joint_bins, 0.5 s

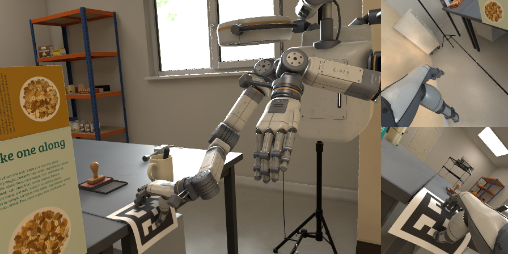R joints 35 24 -41 60 -26 -103 108, 474 -410 731, 1 -54 -84, -1 -84 54, 68, tips 15 5 124, 21 88 125, 4 88 125, -12 88 121, -28 90 109. L joints 77 13 -68 87 42 -93 64, 531 -16 931, 0 0 -100, -100 0 0, 96, tips 15 12 123, 21 -106 124, 4 -106 125, -13 -107 122, -28 -104 102. Torso joints 502. Camera 1153 202 1136, -82 -54 -17, -54 84 -7

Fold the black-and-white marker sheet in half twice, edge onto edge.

134 112 113 89 106 132 147 179 128 128 128 128 128 128 129 129 128 128 128 128 128 128 128 128 128 128 128 128 128 128 255 128 128 128 128 128 128 128 128 128 128 128 128 128 128 128 128
